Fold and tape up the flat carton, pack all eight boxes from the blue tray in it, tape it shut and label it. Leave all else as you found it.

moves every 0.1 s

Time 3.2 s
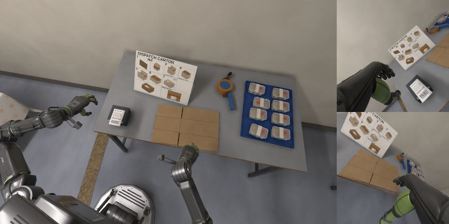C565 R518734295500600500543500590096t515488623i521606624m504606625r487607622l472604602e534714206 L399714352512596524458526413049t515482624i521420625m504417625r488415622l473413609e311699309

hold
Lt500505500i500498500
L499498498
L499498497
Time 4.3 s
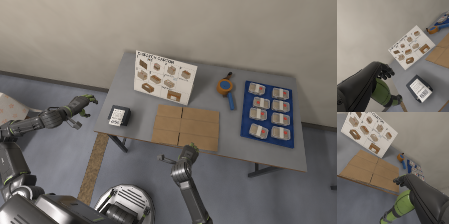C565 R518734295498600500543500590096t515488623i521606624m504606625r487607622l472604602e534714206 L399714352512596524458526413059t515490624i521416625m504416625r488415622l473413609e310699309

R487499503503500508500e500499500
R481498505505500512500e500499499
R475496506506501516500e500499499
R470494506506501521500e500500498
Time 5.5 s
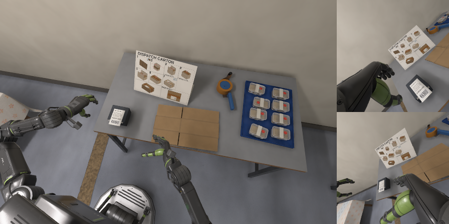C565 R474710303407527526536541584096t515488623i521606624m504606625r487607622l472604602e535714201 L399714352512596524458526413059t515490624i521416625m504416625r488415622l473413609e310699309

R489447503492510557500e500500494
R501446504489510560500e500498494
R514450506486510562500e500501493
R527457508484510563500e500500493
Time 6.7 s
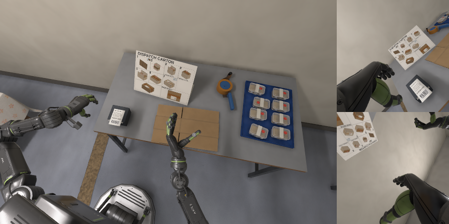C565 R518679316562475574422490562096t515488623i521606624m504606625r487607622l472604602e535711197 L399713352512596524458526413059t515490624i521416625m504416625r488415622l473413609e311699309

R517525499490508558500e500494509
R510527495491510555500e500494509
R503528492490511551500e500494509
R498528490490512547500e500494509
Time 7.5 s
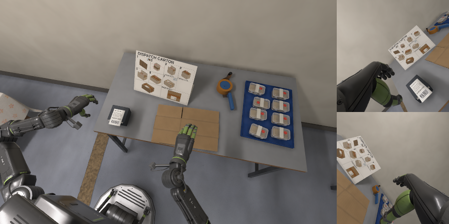C565 R519706308539581544506450586096t515488623i521606624m504606625r487607622l472604602e535706203 L399714352512596524458526413059t515490624i521416625m504416625r488415622l473413609e310699309

R489514484491511523500e500496505
R490511485492511519500e500495505
R491510487493509516500
R492506489494507512500
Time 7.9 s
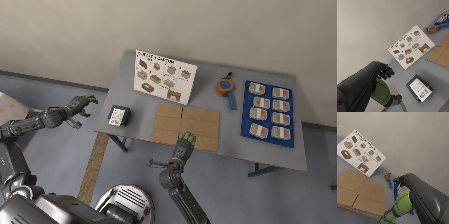C565 R514713301518594529533466588096t515488623i521606624m504606625r487607622l472604602e535704205 L399714352512596524458526413059t515490624i521416625m504416625r488415622l473413609e310699309

R494504491495506508500
R497502494497504505500
R498501496
hold
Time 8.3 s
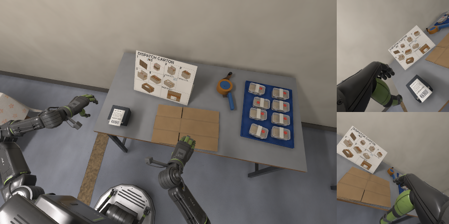C565 R512714298511597523541474587096t515488623i521606624m504606625r487607622l472604602e535704206 L399714352512596524458526413059t515490624i521416625m504416625r488415622l473413609e310699309

R500499499500500500500
hold
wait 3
R499498498
hold
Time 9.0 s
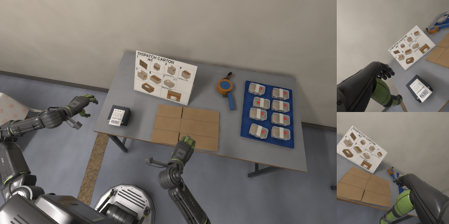C565 R512714298511597523541474587096t515488623i521606624m504606625r487607622l472604602e535704206 L399714352512596524458526413059t515490624i521416625m504416625r488415622l473413609e310699309

R499498498
hold
hold
hold
B502496502
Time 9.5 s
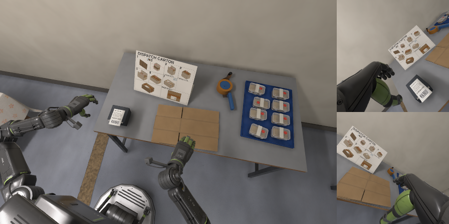C565 R512714298511597523541474587096t515488623i521606624m504606625r487607622l472604602e535704205 L399714352512596524458526413059t515490624i521416625m504416625r488415622l473413609e310699309

B505489505
B509480509
B513471512
B517463515
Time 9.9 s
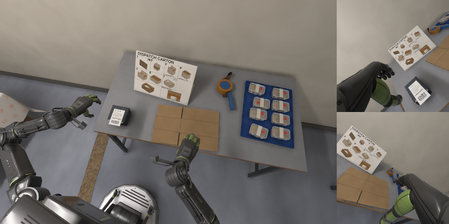C565 R520714301511597524539474588096t515488623i521606624m504606625r487607622l472604602e544704208 L405714351511596524461526412059t515490624i521416625m504416625r488415622l473413609e317699307

B520456518
B522450521
B525446524
B527442525
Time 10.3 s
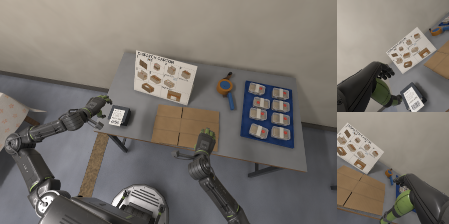C565 R538714309509597524533474591096t515488623i521606624m504606625r487607622l472604602e567704217 L420713351509596525467527409059t515490624i521416625m504416625r488415622l473413609e334699301

B528439526
B529438527
B529438527
B528439526
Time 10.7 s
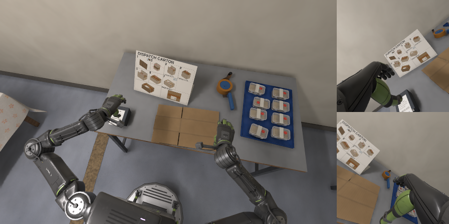C565 R560714320507597525525474593096t515488623i521606624m504606625r487607622l472604602e596704231 L439714352507596525474526407059t515490624i521416625m504416625r488415622l473413609e357699295

B527441525
B526445524
B524449522
B521455519
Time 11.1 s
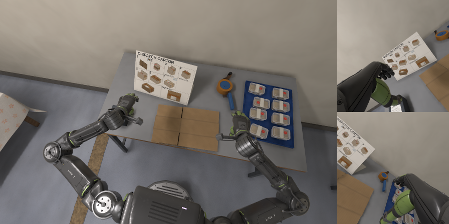C565 R579714330505597525519474595096t515488623i521606624m504606625r487607622l472604602e621704245 L456714355505596526481526405059t515490624i521416625m504416625r488415622l473413609e378699292

B517462516
B514469513
B510477510
B506486507
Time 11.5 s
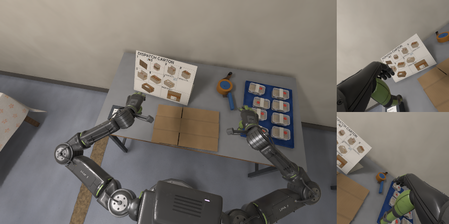C565 R588714336504597526515474595096t515488623i521606624m504606625r487607622l472604602e635704254 L464713356504596526484526405059t515490624i521416625m504416625r488415622l473413609e390699290

B503494503
hold
hold
hold
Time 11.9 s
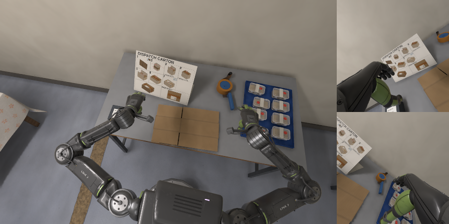C565 R587714337504597526515474595096t515488623i521606624m504606625r487607622l472604602e636704255 L463714356504596526485526405059t515490624i521416625m504416625r488415622l473413609e391699290

hold
hold
hold
hold
hold
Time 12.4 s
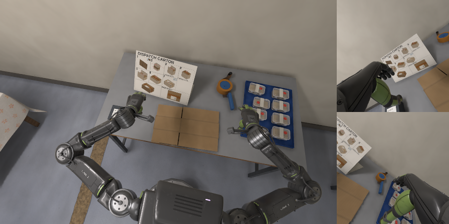C565 R588714337504597526515474595096t515488623i521606624m504606625r487607622l472604602e636704255 L464714356504596526485526405059t515490624i521416625m504416625r488415622l473413609e391699290

R499522505497501500500t500505501i500495501m500494500r500494500l500496502 L502522504497499502500
R500546511494501501500t500512501i500488501m500488500r500488500l500491505 L504546510495498505500
R500556514493501502500t500513501i500486501m500488500r500488500 L506556513494498506500
R500555514493501502500t500513500i500488500m500488500r500488500l501494503 L506555512494498506500
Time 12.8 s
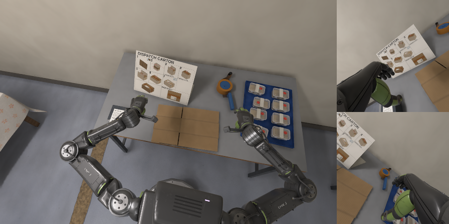C565 R587730341503598518516481597081t515499624i521594626m504596625r488596622l472597606e635710256 L465730360498598520485519403059t515490624i521416625m504416625r488415622l473413609e394704294

R500554512493502501500i500495500m500493500r500494500l501493503 L505554511494498506500e514515514
R500554511493502501500t500511500i500495500r500493500l501493502e493517509 L505554510494498506500e515515514
R500554511493501501500t500504500i500496500m500496500l500497501e492516509 L505554510494498505500e516517514
R499552512494501501500t500512500i500495500r500496500l500496500e490518511 L505553511494498505500
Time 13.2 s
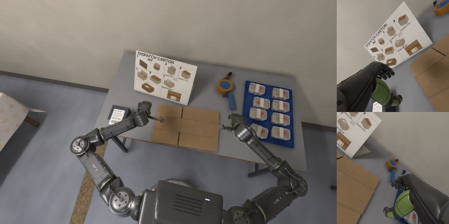C565 R587754346501600507519493598062t515510624i521586626m504588625r488587622l473589609e632717260 L467754365489599510487508401059t515490624i521416625m504416625r488415622l473413609e400711300

R499549511495502501500t501527496i500486499m500491499e490518510 L504549510495498505500
R500545508495501501500t500505500i500497500m500498500 L503544507496498504500
R500540504t500489500i500503500 L502540503498499502500
R500537501 L501537500
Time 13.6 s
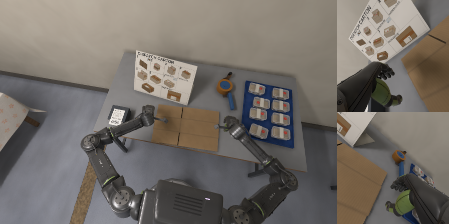C565 R587775350500600500520500598048t515520624i521581625m504584625r488585622l473586609e628725263 L469774368483599503489501401059t515490624i521416625m504416625r488415622l473413609e407719303

R500534499 L500534499
R499530499 L500530499
R499518499 L499518499
L499505500
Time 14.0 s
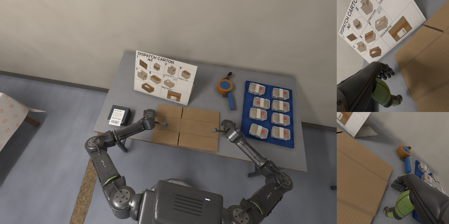C565 R587788350500600500520500598060t515509624i521584625m504584625r488585622l473586609e627730263 L469787368483599503489501401059t515490624i521416625m504416625r488415622l473413609e409725303

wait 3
L500499499
hold
L500499500
R500499499
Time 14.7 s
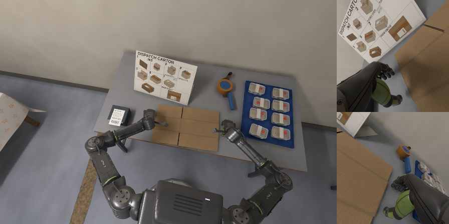C565 R587788350500600500520500598060t515509624i521584625m504584625r488585622l473586609e627730262 L469787369483599503489501401059t515490624i521416625m504416625r488415622l473413609e409725303

hold
hold
R499503498 L500504499
R498507496500501500500 L500508499e503501502
R498506497 L500507498
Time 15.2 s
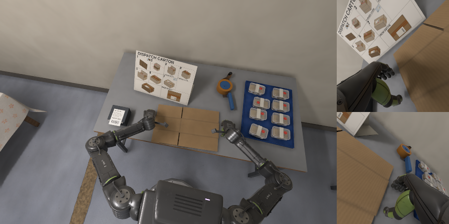C565 R587789350500600500521500598060t515509624i521584625m504584625r488585622l473586609e626731262 L469789369483599503489501401059t515490624i521416625m504416625r488415622l473413609e409725303

L500501499
hold
hold
R500500499 L500500499
R500502499 L500502499
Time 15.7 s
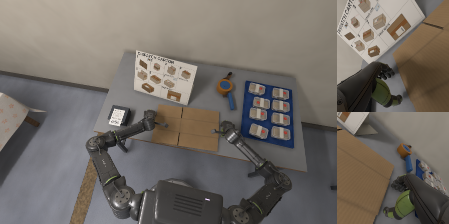C565 R587790349500600500521500598060t515509624i521584625m504584625r488585622l473586609e626732262 L469790369484599503489501401059t515490624i521416625m504416625r488415622l473413609e409725303

R500504499 L500504499
R500504499 L499504499
R499504499 L499504499
R499504499 L500504499
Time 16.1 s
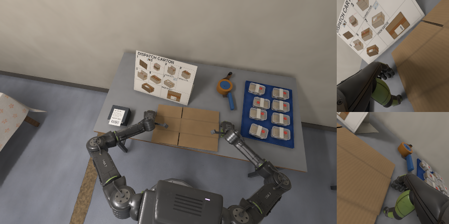C565 R587793349500600500521500598060t515509624i521584625m504584625r488585622l473586609e626732262 L469792369484599503489502401059t515490624i521416625m504416625r488415622l473413609e409726303

R500504499 L500505499
R500497499 L500499499
Li501499500
hold
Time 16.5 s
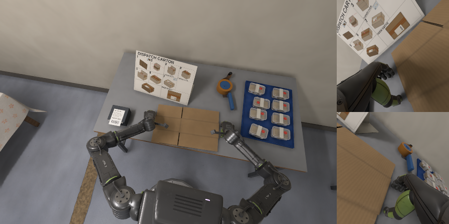C565 R587793349500600500521500598060t515509624i521584625m504585625r488585622l473586609e626733262 L469792369484599503489502401059t515491624i521416625m504416625r488415622l473413609e410727303

L499499499
hold
hold
R500500499 L500499499
R500502499
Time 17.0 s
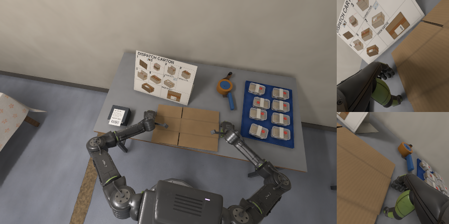C565 R587793349500600500521500598060t515509624i521584625m504585625r488585622l473586609e626733262 L469792369484599503489501401060t515491624i521416625m504416625r488415622l473413609e409727303

R499503499
R499504499
R500499499
hold
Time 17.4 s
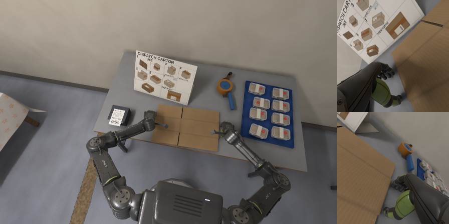C565 R587793349500600500521500598060t515509624i521584625m504585625r488585622l473586609e626733262 L469792369484599503489501401060t515491624i521416625m504416625r488415622l473413609e410727303

hold
hold
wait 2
R495499500 L504501499499500494500i499500500
R492498500 L509503498498500489500
